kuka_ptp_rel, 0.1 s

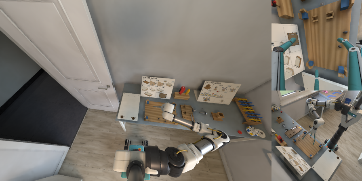R joints 60 70 -80 139 46 -82 -70, 494 -282 1004, 39 -7 -92, -70 62 -35, 172, tips 0 -93 200, 80 46 200, -80 46 200. Torso joints 471. Base. Camera 48 -6 1985, 57 4 -82, 6 -100 -1

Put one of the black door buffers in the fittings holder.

PTP_REL {A1 0.08, A2 -0.70, A3 -0.01, A4 -0.64, A5 1.98, A6 -0.74, A7 -0.09}
GRIP(151.2)
SET_thumb({thumb_x 0.0, thumb_y 2.1, thumb_z 0.1})
SET_index({index_x -2.8, index_y -1.6, index_z 0.2})
SET_middle({middle_x 2.8, middle_y -1.6, middle_z 0.2})
